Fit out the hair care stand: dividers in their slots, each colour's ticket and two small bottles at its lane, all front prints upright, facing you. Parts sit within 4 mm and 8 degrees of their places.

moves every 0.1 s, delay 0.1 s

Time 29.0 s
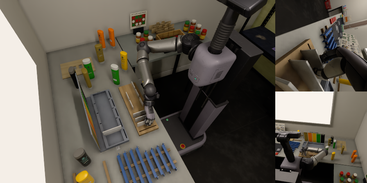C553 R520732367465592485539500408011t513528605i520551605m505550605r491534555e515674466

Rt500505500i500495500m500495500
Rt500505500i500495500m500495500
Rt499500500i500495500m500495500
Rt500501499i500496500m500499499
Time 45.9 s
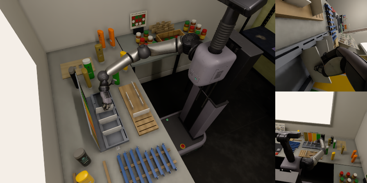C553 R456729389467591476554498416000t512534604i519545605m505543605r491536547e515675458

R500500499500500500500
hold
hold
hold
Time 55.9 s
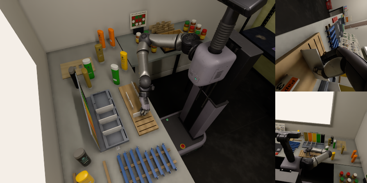C553 R513732383464592485540500408003t512530604i520546605m505544606r491534555e518669480

Rt502513495i498495497m499493496r500500499
Rt504527487i497489494m499487492r500500497
R501498499t505534480i496485492m498483489
R501489499t505532481
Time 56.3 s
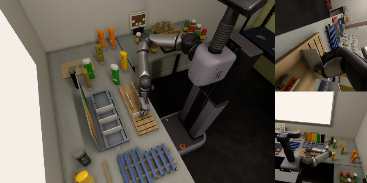C553 R513732383464592485540500408000t513532604i520543604m505543605r491534554e518669480

R501477499m499483489r500500498
R499460499i496485492r500500498
R496448501r500500498e500477507
R483446506e503477514
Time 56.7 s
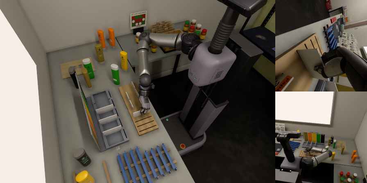C553 R513727383464592485540500408000t513533603i520544605m505543605r491534551e518666481

R466454513499500501500t504531482r500500498
R450469519498500501500
R438483524
R432492526497499501500r500501498
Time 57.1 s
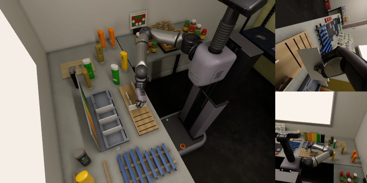C553 R505713386464592484540500408000t513533603i520543605m505543605r491534549e519660485

R430497527497499501500e503506505
R429498527497499501500e500510499
R429499527497499501500e498512494
R429499527497499501500r500501499
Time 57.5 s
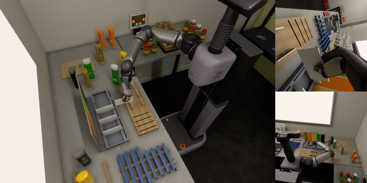C553 R484711393463591482540498409000t513533603i520543605m505543605r491535548e520660487

R430500527
R433503526497500502500
R437508525
R451518520498500502500
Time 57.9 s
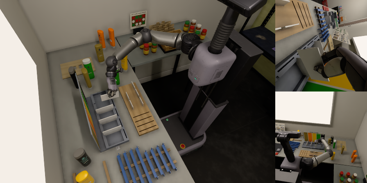C553 R462711402463591479541495409000t513533603i520543605m505543605r491536547e518663482

R467528514
R482534507
R492532503
R498523501
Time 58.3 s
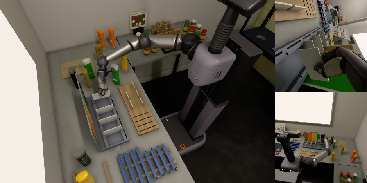C553 R449718407462590477541494409000t513533603i520543605m505543605r491536547e516668474

hold
hold
hold
hold
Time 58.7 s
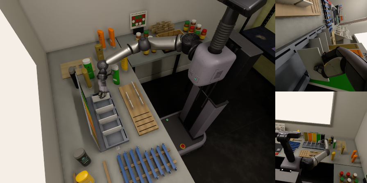C553 R448724407462590477541494409000t513533603i520543605m505543605r491536547e516670472

hold
R501500499498497501500
R500502498496495502500
R500504498t503531482m498482488
R501505498
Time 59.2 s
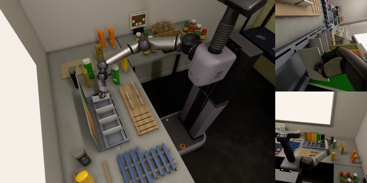C553 R448725407462589475543493410000t513533603i520543605m505543605r491536547e516671471

R502505499499498501500
R503505500
R502504500
hold
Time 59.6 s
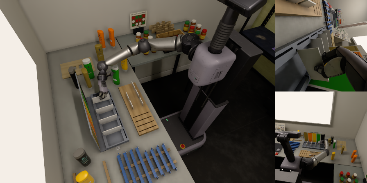C553 R448727406462588472546492412000t512533603i520543604m505543605r491536547e516672470

hold
hold
hold
R502500500501501499500
R501502500501501497500
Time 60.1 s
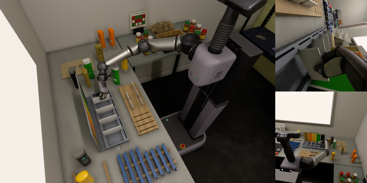C553 R448728406462588472546492412000t512533603i520543605m505543605r491536547e516673470

R501504500501501495500
R500506499501501495500
R499506499501501496500
R500507498501500497500i496486493
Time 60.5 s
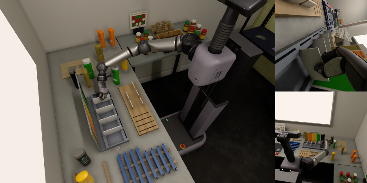C553 R448729407465590473545491411000t512533603i520543604m505543605r491536547e515673468

R500507499501500498500
R500507499501500498500
R500505499
R501503499
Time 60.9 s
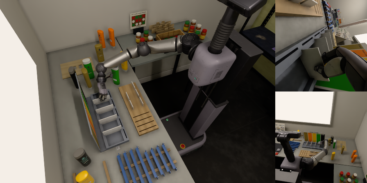C553 R447732406468591474544490411000t512533603i520544605m505543605r491536547e515674464

hold
hold
Rt501516493i498493497m499490495
Rt501500500i500500501m500499500
Rt500499500i500502500m500501500
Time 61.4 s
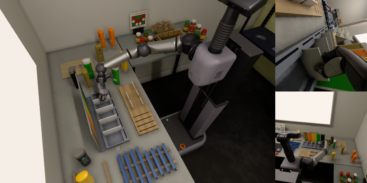C553 R448732406468591474544490411000t512533603i520544605m504543605r491536547e515674463

Rt500498500i500503500m501503500
Rt500497499i500504499m501504499
Rt501495500i500506500m501508500r500499502
Rt501495501r500498505
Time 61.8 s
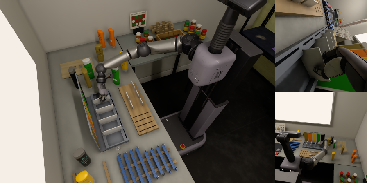C553 R447732406468591474544490411004t512530603i520546605m504546605r491536547e515674463

Rt501498501i500504500r500498505
R501491499m500501500r500499505
R500477499i500501501r500500504
R505465499501504499500r500500503e502487525
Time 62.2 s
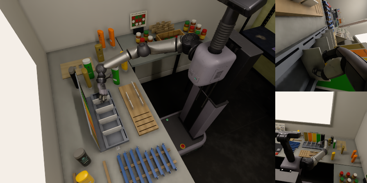C553 R448732406468591474544490411014t513526604i520552605m505553606r491534552e515674463

R516461499502511498500r500500502e505483543
R527462499503518496500
R540472498504527494500
R551484497504535492500
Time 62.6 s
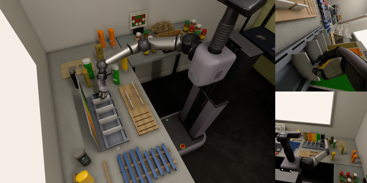C553 R450722406468592479536492407014t513526604i520552606m505553605r491534555e516669473

R557494495502538490500
R558498494500538490500
R557500494499537489500e511473524
R556500495499537489500
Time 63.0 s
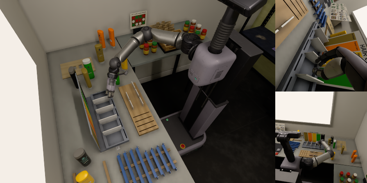C553 R465718407470595495499495400014t513526604i520552606m505553605r491534555e520660488

R556501495498538489500
R558501496497541489500
R559500496496543490500
R559499497495545490500
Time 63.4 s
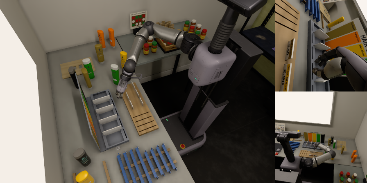C553 R483719406482598505461497408014t513526604i520552606m505553605r491534555e523656493

R559500497494545491500
R558503498493544491500
R554506498492541493500e492516485
R542514498493532495500e492518484
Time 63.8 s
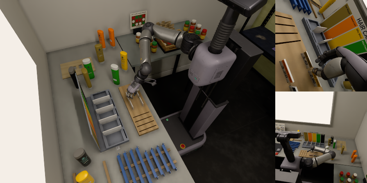C553 R501720406495600505424499435014t513526604i520552606m505553605r491534555e523658492

R529520499495521496500e495519487
R516518499
R507511500499505499500
R503505499
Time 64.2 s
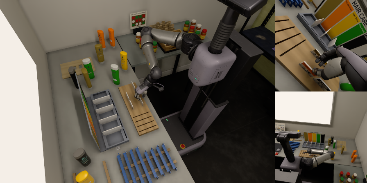C553 R512725405501600499409500459014t513526604i520552606m505553605r491534555e521663488

hold
hold
hold
hold
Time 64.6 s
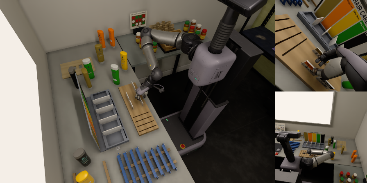C553 R513726405501600499408500461014t513526604i520552606m505553605r491534555e521664488

R501501500
R500509500501500500500
R499517500
R499524500
R500524499
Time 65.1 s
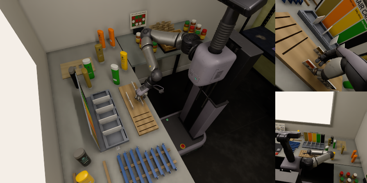C553 R512729405501600500408501461014t513526604i520552606m505553605r491534555e520665487

R500518499
hold
hold
hold
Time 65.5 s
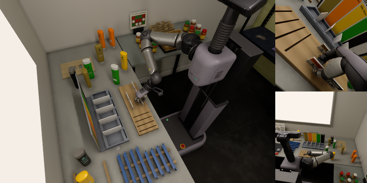C553 R512735405501600500408501461014t513526604i520552606m505553605r491534555e520667486

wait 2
Rt500504501i500493500m500495500
hold
Rt500504500i499492499m500495500
Rt500506500i499494499m500494500
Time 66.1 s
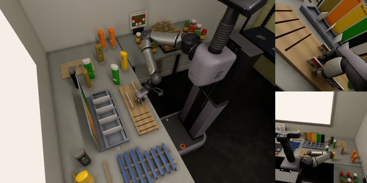C553 R512735405501600500408501461007t513529605i521548606m505549606r491534555e520667486

Rt500506500m500494500
Rt500506498i499496499m500497499
Rt502520491i497489495m499493495r500500498
Rt504531481i495483491m499487490
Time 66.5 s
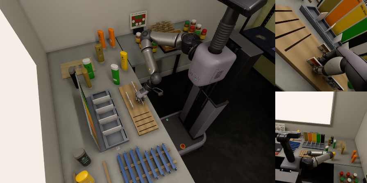C553 R512735405501600500408501461000t513531605i520544606m505545606r491534555e520667486

R501495499t505534479i495482490m499485490r500500497
R501485499t505534479i494481490m499484490
R501470499t505533480i494481490m500485491r500500498
R500455498r500500498
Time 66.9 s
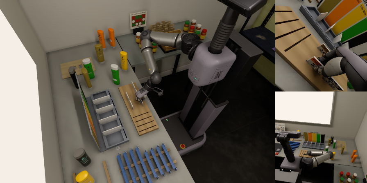C553 R512734405501600500408501461000t513533604i521543605m504544604r491534552e520667486

R493450489501499501500r500500498
R482455475502499502500e489483481
R470468461503500503500r500501498
R461481450503500504500
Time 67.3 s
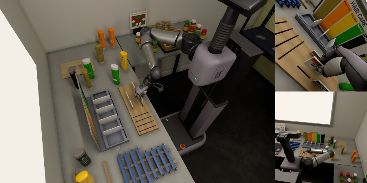C553 R510720403500600500408500460000t513533604i520543605m505544604r492534550e519661486

R457491445503500504500
R455496443503500505500i494480489r500501498
R455499443503500505500e489501441
R455501443503500505500e493504441
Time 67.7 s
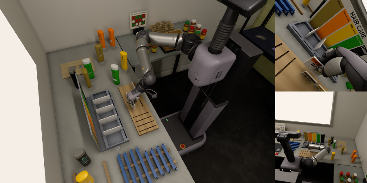C553 R498716388496600504408498460000t513533604i520543605m505544604r491535548e514659470

R460508448502500504500e497508445
R468518458501500503500e500512453
R478526471501500503500e502514466
R488530484e503518479
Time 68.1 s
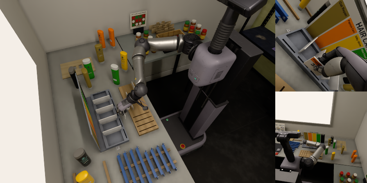C553 R485718371492599507408496460000t513533604i520543605m505544604r491536547e512660453

R495526493e502513488
R498517498e502510496
Re501506499
hold
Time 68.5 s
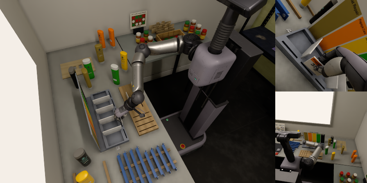C553 R481726367491599508408495460000t513533604i520543605m505544604r491536547e513664447

hold
hold
hold
R500502500498502499500
R499504500496503499500
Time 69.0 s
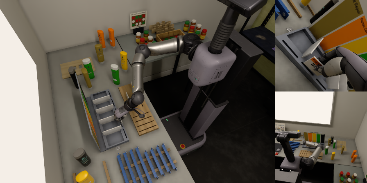C553 R481727367491599507408494460000t513533604i520543605m505544604r491536547e513665447

R499506500
R500506500
R501506499
R502506498
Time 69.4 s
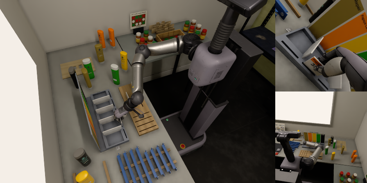C553 R481729367492600504407494463000t513533604i520543605m505544604r491536547e513667448

hold
hold
hold
R501500500
